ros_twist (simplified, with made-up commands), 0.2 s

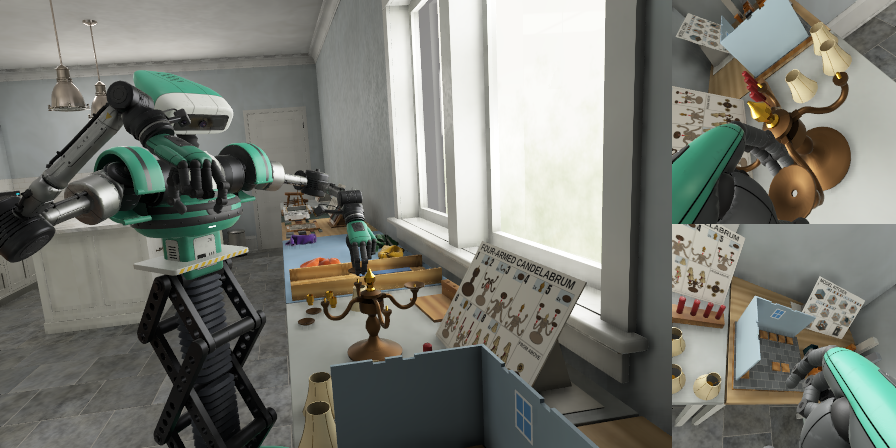R 436 -335 463, -1 0 -100, 98 18 -1, 40, tips 15 9 117, 15 85 118, 6 43 74, -10 40 66, -22 39 59. L 414 222 207, -1 0 -100, -71 71 1, 49, tips 15 -13 124, 24 -77 125, 7 -77 125, -10 -42 56, -22 -42 51. Base. Camera 1044 -833 538, -54 83 -16, 84 54 -8

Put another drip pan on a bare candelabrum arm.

right_twist: {linear: {x: 0.000, y: 0.000, z: 0.000}, angular: {x: 0.00, y: 0.00, z: 0.00}}
right_gripper: {position: 0.041}
right_thumb: {thumb_x: 0.000, thumb_y: 0.000, thumb_z: 0.000}
right_index: {index_x: 0.000, index_y: 0.000, index_z: 0.000}
right_middle: {middle_x: 0.000, middle_y: 0.000, middle_z: 0.000}
right_ring: {ring_x: 0.000, ring_y: 0.000, ring_z: 0.000}
right_little: {little_x: 0.000, little_y: 0.000, little_z: 0.000}
left_twist: {linear: {x: 0.000, y: 0.000, z: -0.039}, angular: {x: 0.00, y: 0.00, z: 0.00}}
left_gripper: {position: 0.034}
left_thumb: {thumb_x: 0.000, thumb_y: 0.000, thumb_z: 0.000}
left_index: {index_x: 0.000, index_y: 0.000, index_z: 0.000}
left_middle: {middle_x: 0.000, middle_y: 0.000, middle_z: 0.000}
left_ring: {ring_x: 0.000, ring_y: 0.000, ring_z: 0.000}
left_little: {little_x: 0.000, little_y: 0.000, little_z: 0.000}
cmd_vel: {linear: {x: 0.000, y: 0.000}, angular: {z: 0.00}}
